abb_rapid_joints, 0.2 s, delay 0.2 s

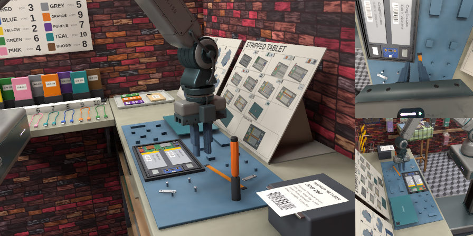R joints 18 50 24 99 -31 39 -79, 589 -1 57, -2 0 -100, 97 22 -2, 18. Torso joints 571. Base. Camera 406 -747 359, 17 95 -28, 98 -19 -8
MoveAbsJ [17.6,50.4,24.4,98.6,-31.1,38.9,-78.9], vmax, fine, tool0;
g_MoveTo 18.4;
Set_torso [570.9];
Set_base [0.0,0.0,0.0];

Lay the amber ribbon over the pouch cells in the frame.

MoveAbsJ [19.5,54.7,24.9,92.9,-32.3,40.1,-84.5], vmax, fine, tool0;
